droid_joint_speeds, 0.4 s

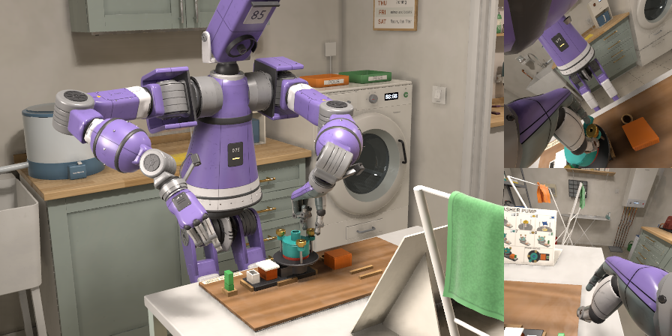R joints 113 77 -126 109 60 -27 77, 477 -298 165, 13 45 -88, 96 -27 0, 20, tips 15 23 125, 15 71 126, 7 43 74, -10 41 65. L joints 88 0 -91 44 112 -106 -129, 436 -5 130, 1 1 -100, 100 9 1, 18, tips 16 -23 125, 15 -70 126, 6 -43 68, -10 -42 61. Torso joints 534. Base. Camera 1665 -889 665, -84 49 -24, 51 86 -3

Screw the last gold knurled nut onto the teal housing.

[-0.01, -0.01, 0.00, -0.01, 0.00, 0.01, 0.00, 0.80, 0.000, 0.000, 0.000, 0.000, 0.000, 0.000, 0.000, 0.000, 0.000, 0.000, 0.000, 0.000, -0.15, 0.80, 0.18, 1.09, 0.06, 1.23, 1.95, 0.81, 0.000, 0.000, 0.000, 0.000, 0.000, 0.000, 0.000, 0.000, 0.002, 0.000, 0.003, 0.011, 0.002, 0.000, 0.000, 0.000]
